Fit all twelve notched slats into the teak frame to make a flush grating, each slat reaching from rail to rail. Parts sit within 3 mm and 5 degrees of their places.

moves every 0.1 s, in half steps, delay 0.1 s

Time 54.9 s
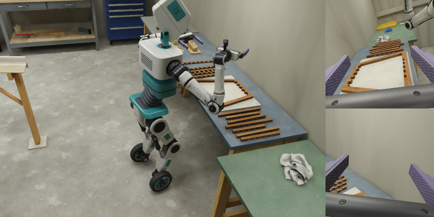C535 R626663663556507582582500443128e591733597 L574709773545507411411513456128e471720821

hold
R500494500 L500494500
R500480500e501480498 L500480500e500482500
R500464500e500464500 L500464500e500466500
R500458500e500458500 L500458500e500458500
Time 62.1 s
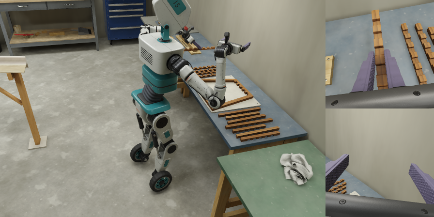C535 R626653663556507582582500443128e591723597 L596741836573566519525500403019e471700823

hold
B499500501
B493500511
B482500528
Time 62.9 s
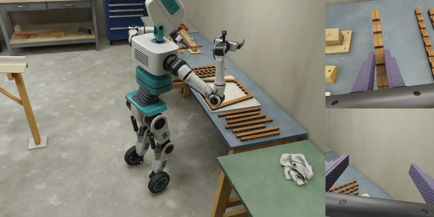C535 R617653673545507589589500455128e592723603 L564741842570565528537500407019e446700814

L506502499 B492499506
R506502499 L508502499 B487500499
R500500497 B473500498
B458500500
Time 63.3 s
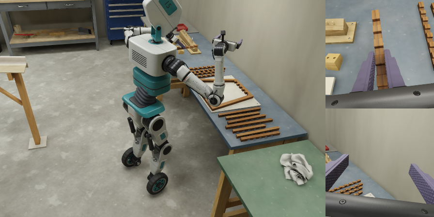C535 R614653673543507590590501457128e590723603 L558742839569566529539500408019e437700808

B448500500
B443500500
B442500501
B446500501
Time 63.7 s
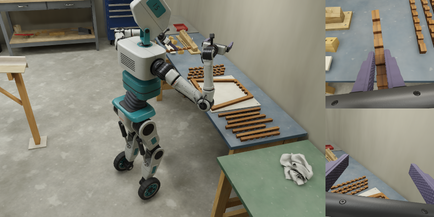C535 R595653657543507590590500457128e573723589 L539741824569565530539500408019e420700794

B454500500
B465500500
B478500500
hold
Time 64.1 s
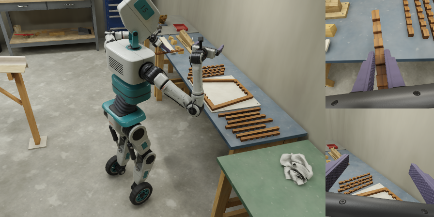C535 R580653645543507590590500457128e557723576 L523741812570565530540500408019e403700781

B501500493
B502500481
B500500467
R498498493 L500496497500500500500 B499500456
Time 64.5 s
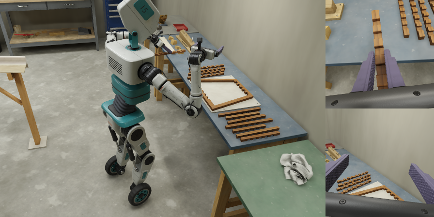C535 R580653640547507588588500453128e554723572 L530741809571566527536500407019e406700781

L501498498 B499500447
L503500500 B500500439
L501500498 B500500432
B500500428
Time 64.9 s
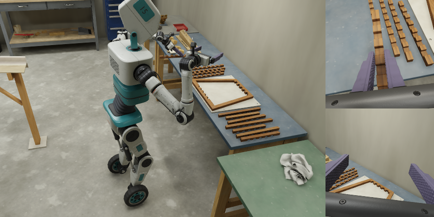C535 R576653617561507579579500439128e540723556 L556741792574566514519500402019e427700786

R498500499 B500500426
R498500499 B500500427
L500500500500502500500 B500500430
B500500435
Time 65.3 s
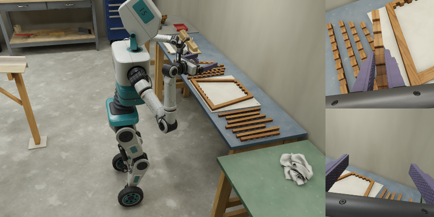C535 R565653588578507563563500422128e516723537 L586741763575566497496500400019e459700787

B500500442
B500500452
R502500501 L499498502 B500500462
B500500474
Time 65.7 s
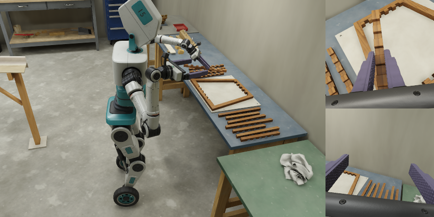C535 R552653569587507549549500413128e494723527 L603741738573566484478500402019e484700782

R500500503 L499500502 B500500486
R502500504 L498500503
hold
L499500502
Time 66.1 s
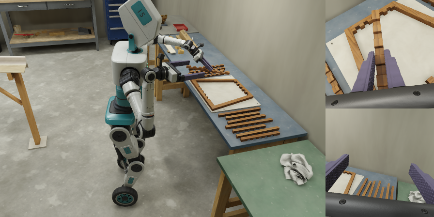C535 R550653565589507545546500411128e488723524 L606741732573566481475500403019e490700780

L500500500500498500500
hold
hold
hold
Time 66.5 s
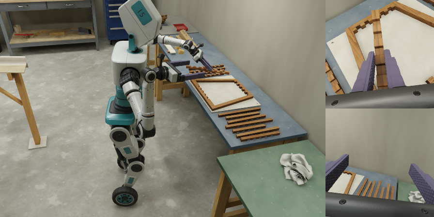C535 R550653565589507545546500411128e488723524 L606741733573566482476500403019e490700780

L518506483498492503500
L540514465496482505500
L559516449495474506500
L568514441494470505500
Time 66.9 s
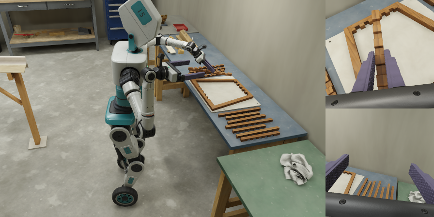C535 R550653565589507545545500411128e488723524 L612743728573567487485497401019e496701777

L569514437493470502500
L567516435494472501500
L565522434494474498500
L563530435492474497500
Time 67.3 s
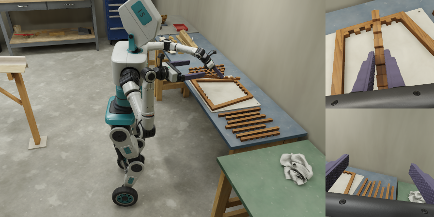C535 R550653565589507545545500411128e488723524 L627747713572569499507492401019e515705760

L556542440494474495500
L549550446495474494500
L530550467496480495500
L510542487498490496500
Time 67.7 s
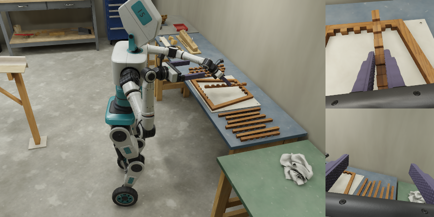C535 R550653565589507545545500411128e488723524 L639757701573567511526487404019e527710739

L501522498
hold
L500500500500500500500
hold
L500502500
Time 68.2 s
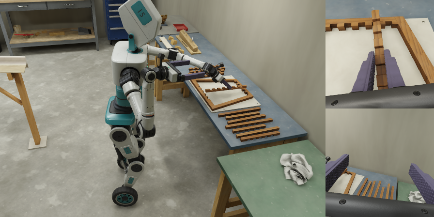C535 R550653565589507545546500411128e488723524 L639761700574566512528486405019e528713735

L499512502
L499520502
L500524500
L500522500
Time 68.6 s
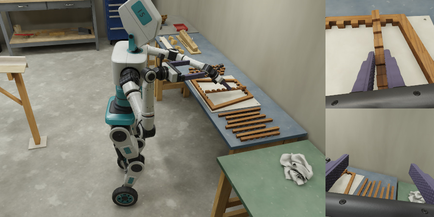C535 R550653565589507545546500411128e488723524 L639764701574566512528486405019e527714735

L498516499
L500510500
L502506501
L504502501
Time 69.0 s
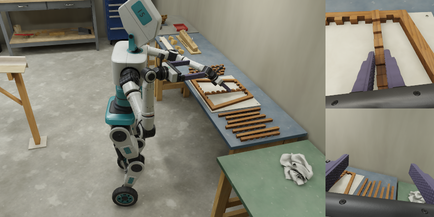C535 R550653565589507545546500411128e488723524 L639767701574566512528486405019e527716734

L504502501501498498500
L502502501
L500502507
L498502509
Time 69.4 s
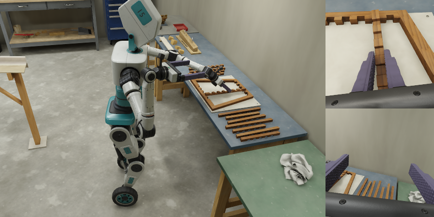C535 R550653565589507545546500411128e488723524 L640768701575565513529486405019e527716733

L500502507506500502500e504490498
L500504503513498503500
L500508500516498505500
L500508497516500505500e509490474
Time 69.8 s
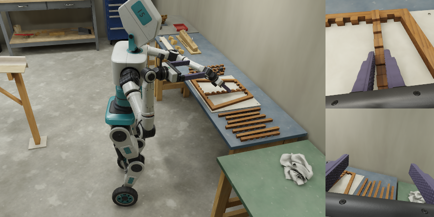C535 R550653565589507545546500411128e488723524 L640768701574565517528492404019e528715733

Le508488486
L500500500
L500500500500500500500
hold
hold
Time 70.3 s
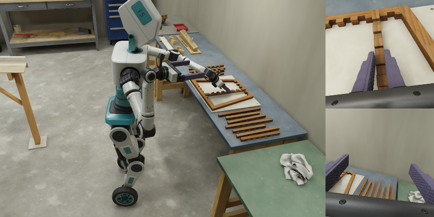C535 R550653565589507545546500411128e488723524 L640769701573566520529498404019e529713729

L500506500502500501500
L500512500503500502500
L500514500503500502500
L498512499
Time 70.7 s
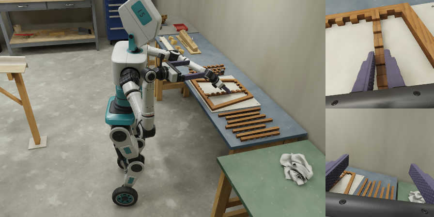C535 R550653565589507545546500411128e488723524 L640771701572566521528500404019e530714728

L498510499
L500506500500500500510
hold
Le503494500
